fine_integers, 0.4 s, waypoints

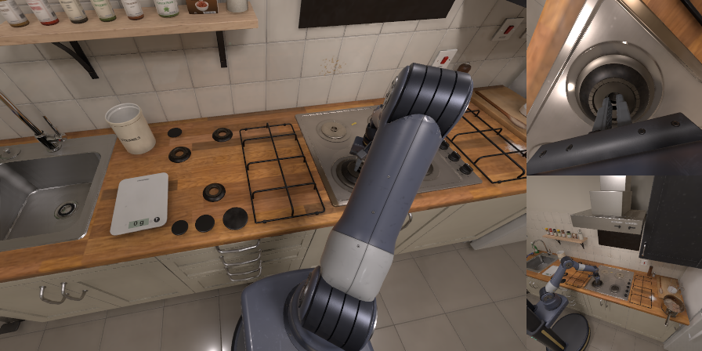R 481 -301 34, -1 0 -100, 58 81 0, 11. Base. Head -10 52. Camera 15 140 675, 61 -11 -79, -17 -99 0
48112,-30119,3361,-9596,-29850,-31,1115,0,0,0,-1732,9063

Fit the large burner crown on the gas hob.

48096,-30083,3388,-9601,-29835,-23,1400,1,-7,1,-1729,9063
